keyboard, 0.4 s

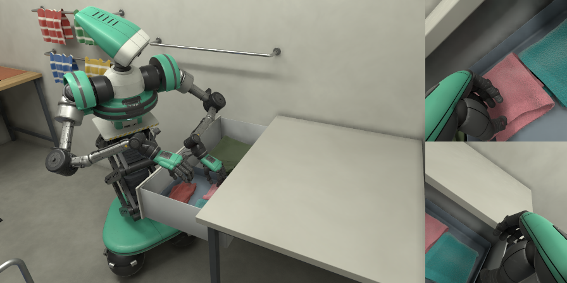R -143 738 1017, 30 95 3, 90 -27 -35, 60, tips 15 10 125, 21 84 126, 4 84 125, -12 85 121, -28 86 109. L -24 915 1201, 6 100 -3, -89 6 46, 21, tips 14 -29 124, 22 -65 126, 4 -65 125, -13 -66 121, -27 -68 109. Base. Camera 976, -2 50 87, 100 4 0

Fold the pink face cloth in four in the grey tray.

L> a7 f16 w7 i2 q1 j2 z3 thumb 1 1 0 middle 0 -1 0 ring 0 -1 0 little 0 -1 0
